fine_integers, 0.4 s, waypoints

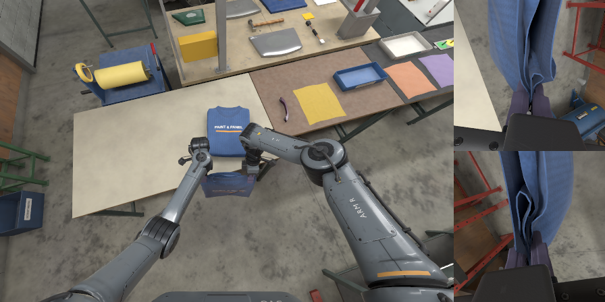R 396 -113 211, -48 1 -88, 88 -1 -48, 10. L 400 111 211, -48 0 -88, -88 1 48, 8. Base. Head 0 69. Camera 216 0 1064, 36 0 -93, 0 -100 0
39638,-11262,21067,-19512,-19275,4876,985,40034,11050,21057,19354,-19519,-4962,837,0,0,0,-3,12008

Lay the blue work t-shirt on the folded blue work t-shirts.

39733,-11200,13043,-19292,-19035,5279,551,40238,11030,13047,19089,-19259,-5321,487,-3,0,0,-10,12009
